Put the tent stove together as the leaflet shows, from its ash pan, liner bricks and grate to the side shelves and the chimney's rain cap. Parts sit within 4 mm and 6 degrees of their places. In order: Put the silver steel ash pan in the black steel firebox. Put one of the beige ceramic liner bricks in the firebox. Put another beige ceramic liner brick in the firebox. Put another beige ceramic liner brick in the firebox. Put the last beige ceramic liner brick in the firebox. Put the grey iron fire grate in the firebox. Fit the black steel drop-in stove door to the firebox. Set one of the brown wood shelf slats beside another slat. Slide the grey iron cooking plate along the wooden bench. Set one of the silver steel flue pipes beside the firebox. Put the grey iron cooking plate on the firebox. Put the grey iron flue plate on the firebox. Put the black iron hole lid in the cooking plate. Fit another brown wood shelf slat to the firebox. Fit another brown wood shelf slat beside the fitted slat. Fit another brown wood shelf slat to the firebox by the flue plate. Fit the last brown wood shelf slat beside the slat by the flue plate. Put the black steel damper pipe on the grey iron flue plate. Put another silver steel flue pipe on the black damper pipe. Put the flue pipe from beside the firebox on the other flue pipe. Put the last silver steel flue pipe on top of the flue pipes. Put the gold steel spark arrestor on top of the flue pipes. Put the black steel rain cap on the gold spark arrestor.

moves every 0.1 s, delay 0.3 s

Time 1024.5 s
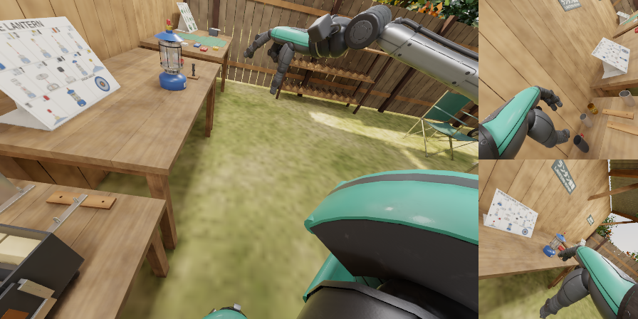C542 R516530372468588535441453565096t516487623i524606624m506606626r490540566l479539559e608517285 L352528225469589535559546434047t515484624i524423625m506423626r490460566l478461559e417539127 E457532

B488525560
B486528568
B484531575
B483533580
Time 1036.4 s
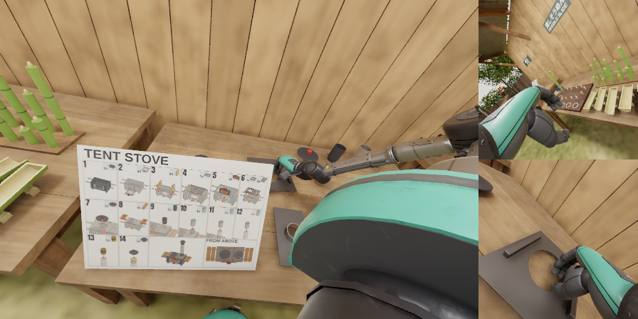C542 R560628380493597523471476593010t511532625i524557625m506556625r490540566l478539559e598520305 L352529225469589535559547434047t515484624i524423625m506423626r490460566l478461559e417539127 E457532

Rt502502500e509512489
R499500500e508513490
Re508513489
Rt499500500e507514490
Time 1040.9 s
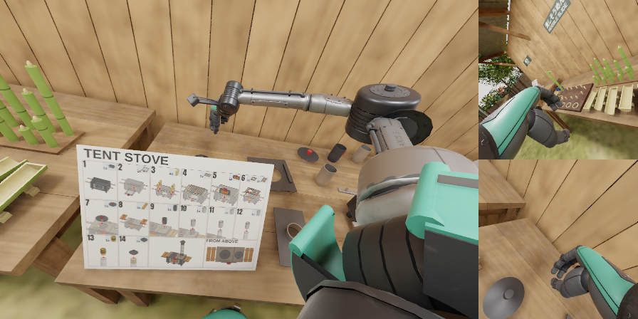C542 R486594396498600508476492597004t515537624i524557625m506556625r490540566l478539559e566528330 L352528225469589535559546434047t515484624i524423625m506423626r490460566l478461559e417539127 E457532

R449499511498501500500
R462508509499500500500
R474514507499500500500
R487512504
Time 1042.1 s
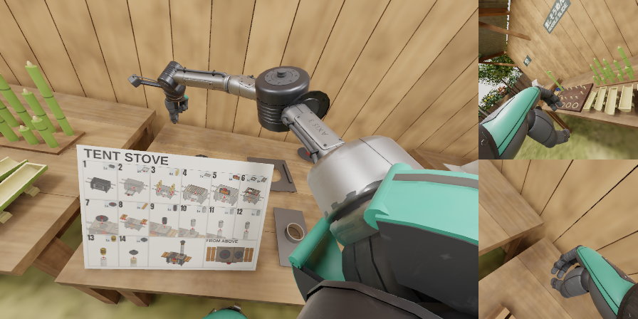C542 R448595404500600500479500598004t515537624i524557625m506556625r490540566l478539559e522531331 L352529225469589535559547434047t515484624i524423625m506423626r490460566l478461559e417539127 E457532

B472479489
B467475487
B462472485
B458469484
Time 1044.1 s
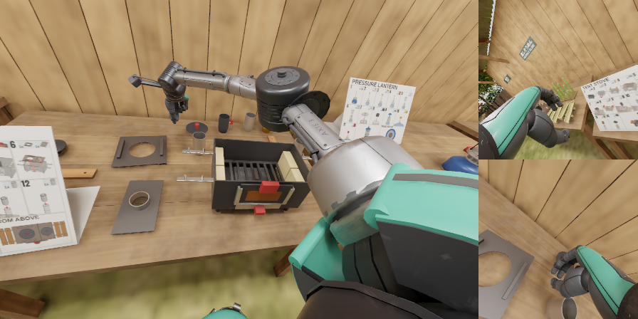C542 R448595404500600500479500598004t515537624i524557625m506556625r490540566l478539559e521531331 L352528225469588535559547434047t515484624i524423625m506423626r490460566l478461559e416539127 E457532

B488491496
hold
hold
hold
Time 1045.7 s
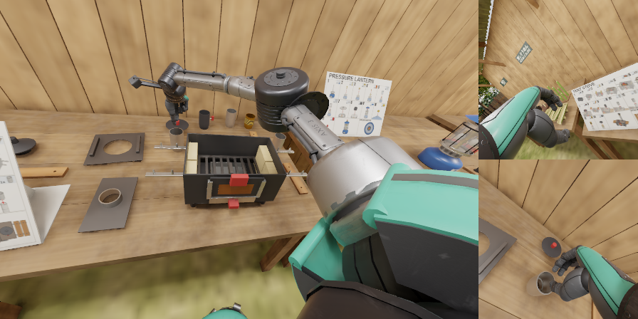C542 R448596405500600500479500598021t515529624i523565625m506565625r490540566l478539559e522532331 L352529225469589535559546434047t515484624i524423625m506423626r490460566l478461559e417539127 E457532

R501503500i500508500
R500503500
R500503500
R500504500
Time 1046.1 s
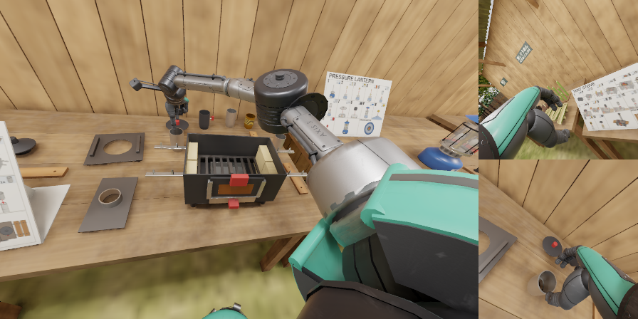C542 R448598404500600500479500598064t515508624i524586625m506586625r490540566l478539559e522533331 L352529225469589535559546434047t515484624i524423625m506423626r490460566l478461559e417539127 E457532

R500506500
R500517500
R501528500
R501531500
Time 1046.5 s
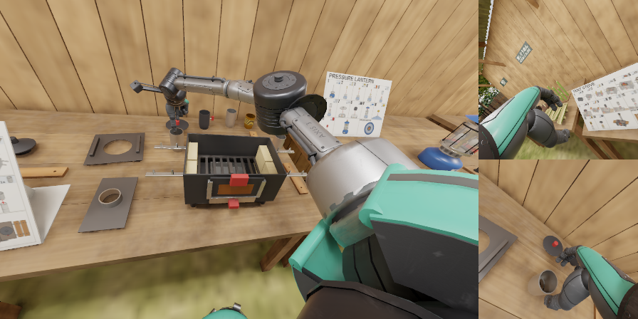C542 R448600405500600500479500598070t515504624i524589625m506589625r490540566l478539559e522534331 L352529225469589535559546434047t515484624i524423625m506423626r490460566l478461559e417539127 E457532

R500526499
R500519500
R500513500
R500507500
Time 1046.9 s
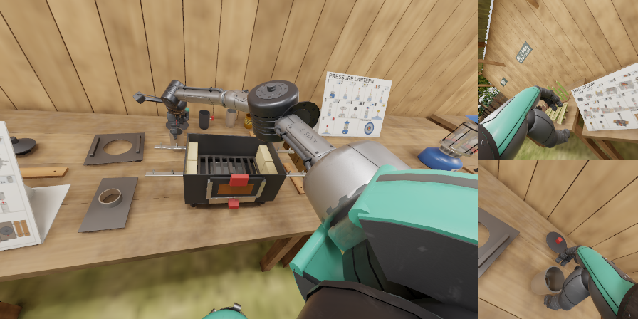C542 R448609405500600500479500598070t515504624i524589625m506589625r490540566l478539559e520538331 L352529225469589535559546434047t515484624i524423625m506423626r490460566l478461559e417539127 E457532

hold
hold
hold
Rt500507500i500494500m500495500
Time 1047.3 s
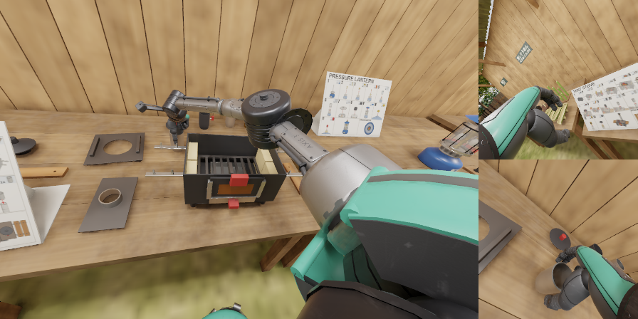C542 R448615405500600500479500598070t515504624i524589625m506589625r490540566l478539559e518542330 L352529225469589535559546434047t515484624i524423625m506423626r490460566l478461559e417539127 E457532

hold
R500499500t500506500i500494500m500495500
Rt500505500i500495500m500495500
Rt500504500i500495500m500495500
Rt500504500i500495500m500495500
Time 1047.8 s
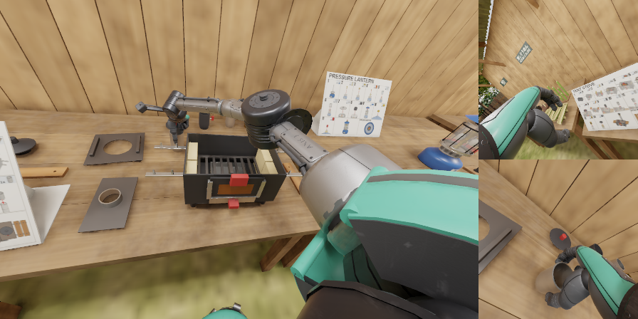C542 R448615405500600500479500598060t515510624i524584625m506585625r490540566l478539559e518542330 L352529225469589535559546434047t515484624i524423625m506423626r490460566l478461559e417539127 E457532

Rt500499500i500495500m500495500
Rt500500501i500500501m501500500
Rt501516499i499495500m500494499r500500499l501500499
Rt502532494i499488498m500488497r500500497l501500497
Rt503541487i498480495m499481494
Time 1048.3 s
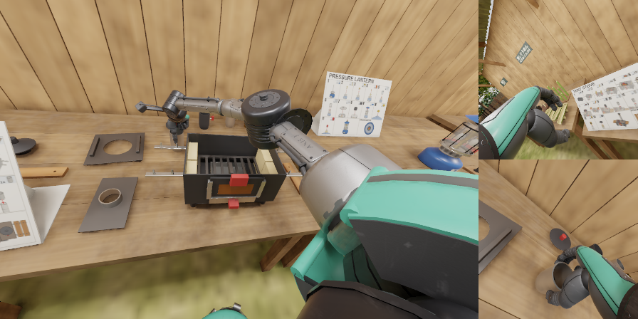C542 R448615405500600500479500598052t515512624i524578625m506579625r490540566l478539559e518542330 L352529225469589535559546434047t515484624i524423625m506423626r490460566l478461559e417539127 E457532

Rt503538488r500500497
Rt504540487i498478495m499478493r500500497l501500498
Rl501501498
Rr500500497l500501498
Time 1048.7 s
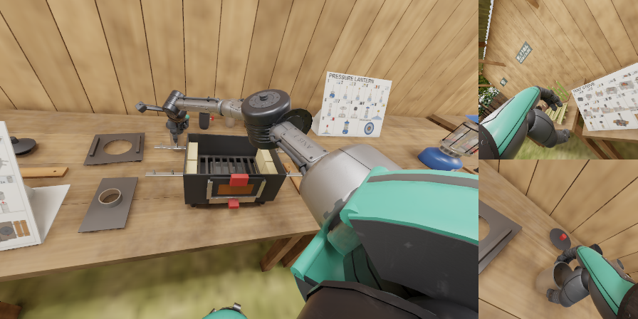C542 R448615405500600500479500598048t515516624i524577625m506579625r490540563l479539557e518542330 L352529225469589535559546434047t515484624i524423625m506423626r490460566l478461559e417539127 E457532

hold
Rr500501497l500500498
hold
Rl500501498
R500499500
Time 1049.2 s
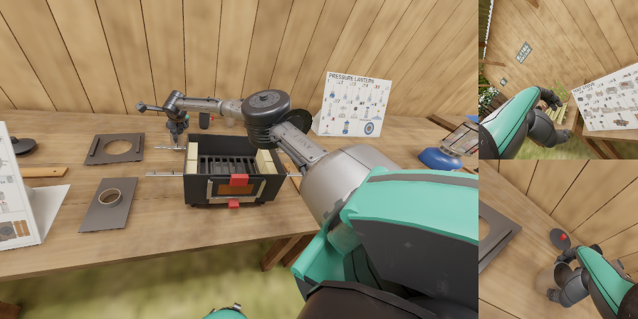C542 R448615405500600500479500598047t515516624i524577625m506579625r490540559l479540553e518542330 L352529225469589535559546434047t515484624i524423625m506423626r490460566l478461559e417539127 E457532

R500497500r499501499
R500494500
R500489500
R500483499r500501499l500501499e503488502
R498478497
R494475493500501500500
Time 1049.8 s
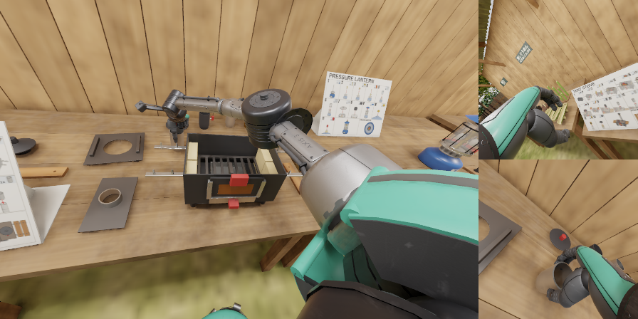C542 R448614405500600500479500598047t515516625i524577625m506579625r490541557l478541552e518542330 L352529225469589535559546434047t515484624i524423625m506423626r490460566l478461559e417539127 E457532

R486477484
R477480474
R468486465
R462489459e480489492
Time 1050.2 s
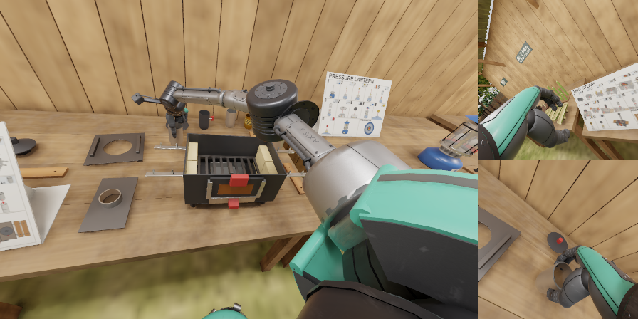C542 R447607403500600500479500598047t515516625i524577625m506579625r490542556l478542551e520537331 L352529225469589535559546434047t515484624i524423625m506423626r490460566l478461559e417539127 E457532

R458491455
R458492454
R459494452
R462494450e473495485
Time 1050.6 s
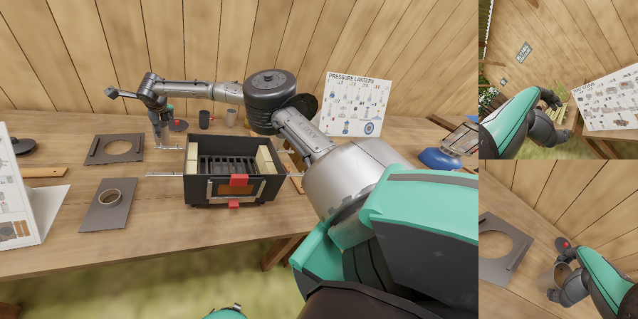C542 R435601390500600500480500598047t515516625i524577625m506579625r490542556l478542551e515532329 L352529225469589535559546434047t515484624i524423625m506423626r490460566l478461559e417539127 E457532

R470494447e480491487
R482493443e489487492
R499492441
R516492442
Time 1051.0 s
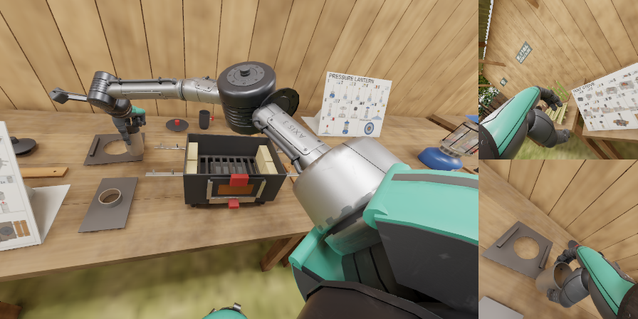C542 R418598371500600500480500598047t515516625i524577625m506579625r490542556l478542551e504530324 L352529225469589535559546434047t515484624i524423625m506423626r490460566l478461559e417539127 E457532

R530493447
R539494451e527482511
R544495454e527482509
R546496455e527485508
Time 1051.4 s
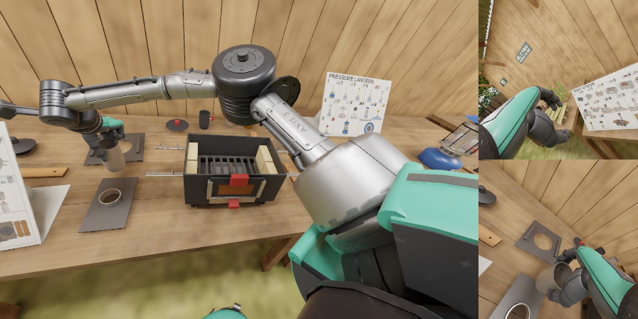C542 R416595347500600500479500598047t515516625i524577625m506579625r490542556l478542551e504525323 L352529225469589535559546434047t515484624i524423625m506423626r490460566l478461559e417539127 E457532

R545500456e522490506
R544510457
R537521464
R528531473
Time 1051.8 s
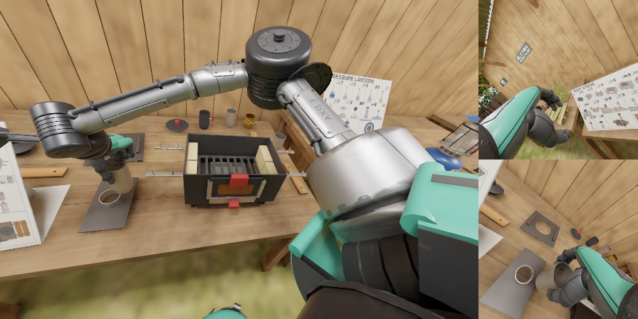C542 R432593327499600500479499598047t515516625i524577625m506579625r490542556l478542551e515518327 L352529225469589535559547434047t515484624i524423625m506423626r490460566l478461559e417539127 E457532

R518535483e495515502
R510534491e490514499
R504524496500500500500
R501512498
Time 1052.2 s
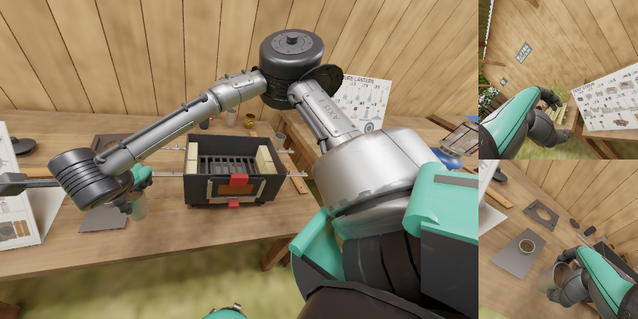C542 R447601313499600500479500598047t515516625i524577625m506579625r490542556l478542551e519520329 L352529225469589535559546434047t515484624i524423625m506423626r490460566l478461559e417539127 E457532

hold
hold
hold
R500504501
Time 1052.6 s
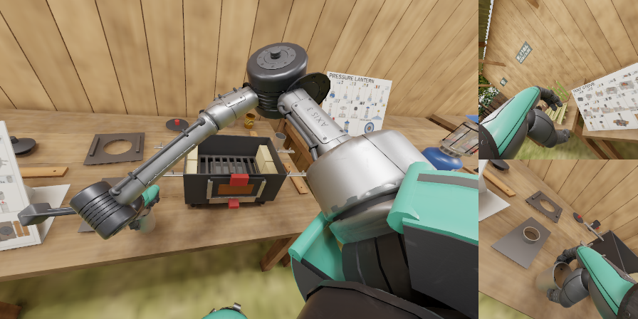C542 R450611310500600500479500598047t515516625i524577625m506579625r490542556l478542551e517524329 L352528225469589535559546434047t515484624i524423625m506423626r490460566l478461559e417539127 E457532

R500508501500500499500
R500509500
R500507500
R500505500
hold
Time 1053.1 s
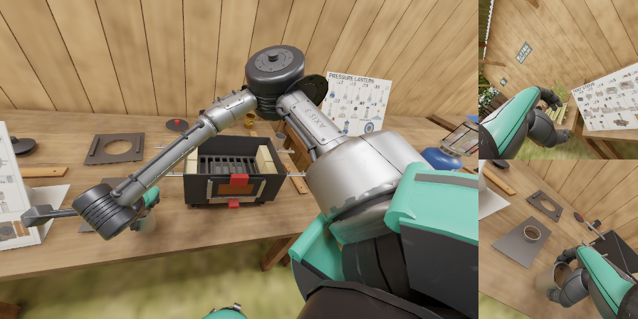C542 R449613310500600500479500598047t515516625i524577625m506579625r490542556l478542551e516525329 L352528225469589535559546434047t515484624i524423625m506423626r490460566l478461559e417539127 E457532

R500501500
hold
hold
Rt503531492i498484497m500484496r500501500
